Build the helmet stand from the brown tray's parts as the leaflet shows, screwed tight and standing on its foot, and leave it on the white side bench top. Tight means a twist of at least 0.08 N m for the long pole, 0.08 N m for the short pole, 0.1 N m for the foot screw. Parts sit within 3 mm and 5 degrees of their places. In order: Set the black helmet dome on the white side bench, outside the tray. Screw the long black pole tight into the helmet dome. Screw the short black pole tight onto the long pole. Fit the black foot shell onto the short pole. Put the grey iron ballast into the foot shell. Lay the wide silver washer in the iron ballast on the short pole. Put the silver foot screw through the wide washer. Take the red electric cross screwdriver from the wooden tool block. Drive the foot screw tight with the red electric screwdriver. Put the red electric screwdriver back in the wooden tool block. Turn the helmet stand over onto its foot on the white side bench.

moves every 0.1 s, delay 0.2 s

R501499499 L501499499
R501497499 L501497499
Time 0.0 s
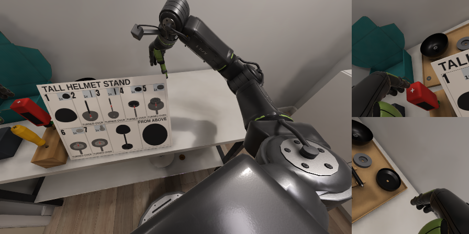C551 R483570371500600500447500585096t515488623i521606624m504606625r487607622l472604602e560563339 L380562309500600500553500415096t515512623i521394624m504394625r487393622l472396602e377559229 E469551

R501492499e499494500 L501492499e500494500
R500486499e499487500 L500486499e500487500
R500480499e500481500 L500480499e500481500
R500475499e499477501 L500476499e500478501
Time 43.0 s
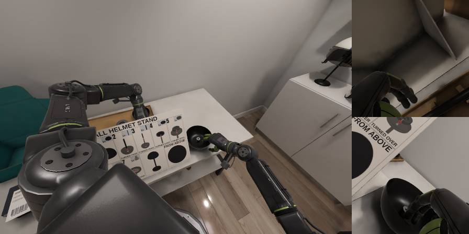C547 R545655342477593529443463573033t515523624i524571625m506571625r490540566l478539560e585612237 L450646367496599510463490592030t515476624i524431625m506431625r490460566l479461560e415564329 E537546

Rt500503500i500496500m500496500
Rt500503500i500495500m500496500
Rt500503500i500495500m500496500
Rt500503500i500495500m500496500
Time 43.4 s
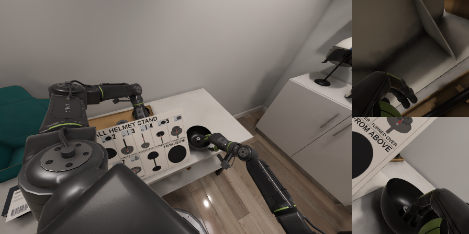C547 R545655342477593529443463573022t515528624i524565625m506565625r490540566l478539560e585612237 L450646367496599510463490592030t515476624i524431625m506431625r490460566l479461560e415564329 E537546

Rt499503500i500495500m500496500
Rt499498500i500495500m500496500
Ri500495500m500496500
Ri500495500m500495500
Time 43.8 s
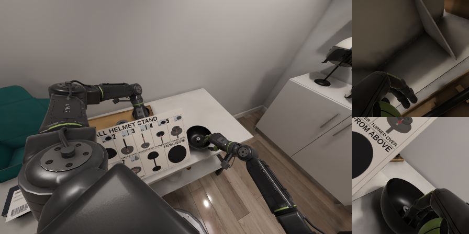C547 R545655342477593529443463573013t515531624i524559625m506560625r490540566l478539560e585612237 L450646367496599510463490592030t515476624i524431625m506431625r490460566l479461560e415564329 E537546

Ri500495500m500495500
Ri500496500m500495500
Rt501503500i499498499m500500499
R500499499t501509498i499497498m500499498r500500498l501500498
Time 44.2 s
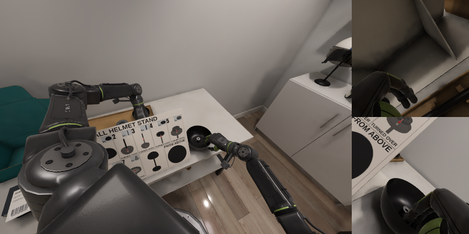C547 R545655342477593529443463573010t515529624i524553626m506554625r490540566l478539560e585612237 L450646367496599510463490592030t515476624i524431625m506431625r490460566l479461560e415564329 E537546

Rt501515496i498495497m499496497r500500497l501500497
Rt501515495i498494497m499494497r500500497
Rr500500497l501500497
Ri499493498m500495498r500500497
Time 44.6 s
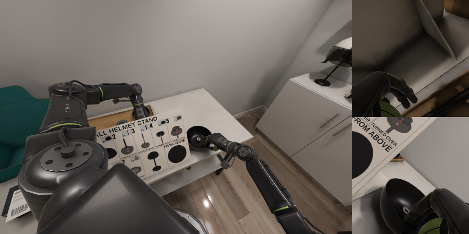C547 R545655342477593529443463573000t515536623i523550624m506552623r490540564l479539558e585612237 L450646367496599510463490592030t515476624i524431625m506431625r490460566l479461560e415564329 E537546

Rr500500497l500500498
Rt501511497i499492497m500494498r500500497l500500498
Rt501512497l500500498
Rt501513496i498492497r499501498l500501498
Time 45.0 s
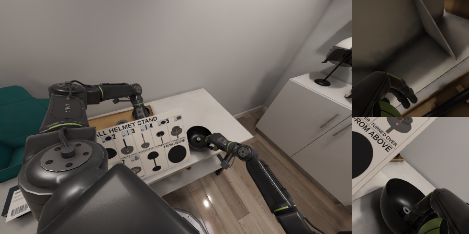C547 R545655342477593529443463573000t515537622i523550625m506551623r491540561l479539555e585612238 L450646367496599510463490592030t515476624i524431625m506431625r490460566l479461560e415564329 E537546

hold
R501498499
R506492500m499494497r500501499l500501499
R512486502
R520487504
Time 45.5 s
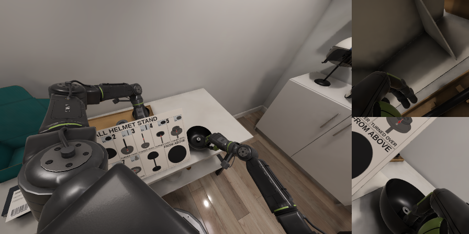C547 R545655342477593529443463573000t515536623i524549625m507550624r490540558l479540552e585612238 L450646367496599510463490592030t515476624i524431625m506431625r490460566l479461560e415564329 E537546

R526491505t502514495r500501499l500501499
R530495506
R532497507
R530499507m499491495r499501499
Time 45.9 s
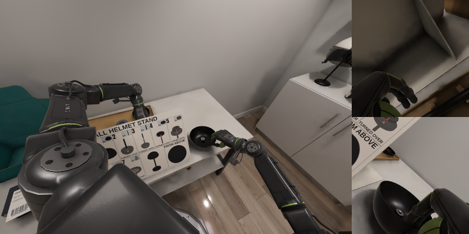C547 R555651345477593529443463573000t515536623i524548625m506551625r490542557l478542551e588609239 L450646367496599510463490592030t515476624i524431625m506431625r490460566l479461560e415564329 E537546

R528500507
R519503504
R511505501
R506508500
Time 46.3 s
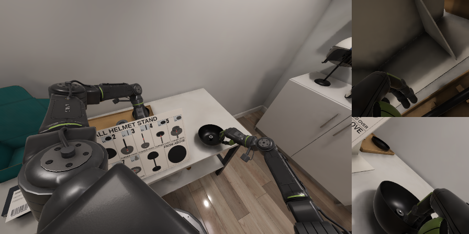C547 R567651348477593529443463573000t515536623i524548625m507551625r489543556l478542551e588605243 L450646367496599510463490592030t515476624i524431625m506431625r490460566l479461560e415564328 E537546

R505507500
R502504499
R501501498
hold
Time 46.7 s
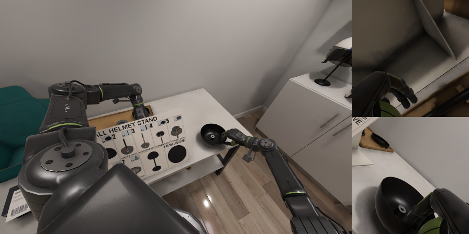C547 R569655349477593529443463573000t515536623i524548625m506551625r489543556l478542551e587604246 L450646367496599510463490592030t515476624i524431625m506431625r490460566l479461560e415564328 E537546

hold
R500499499t502510497i498495498m499493496
Rt501503499i499498499m500498499
Rt500499500i500501500m500501500
Rt500497500i501504501m500503500
Rt500496500i501507501m500505500
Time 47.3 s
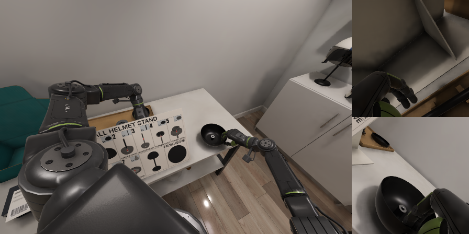C547 R569655349477593529443463573000t515535623i523548625m506551625r489543556l478542551e586604246 L450646367496599510463490592030t515476624i524431625m506431625r490460566l479461560e415564328 E537546

Rt500492500i500511500m500511500r500500503l501498503
Rt500495501i500511500r500499503l500499503
Rt500500501r501498507l500499504
Rr500499504
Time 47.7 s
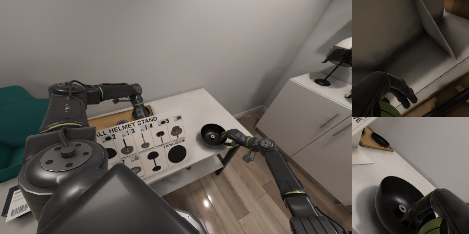C547 R569655349477593529443463573011t515530624i524555625m507558625r489542557l478542552e586604246 L450646367496599510463490592030t515476624i524431625m506431625r490460566l479461560e415564328 E537546

Rm500500501r500500504l501498504
Rr500500502
Rr500500502l501499503
Rr500500502
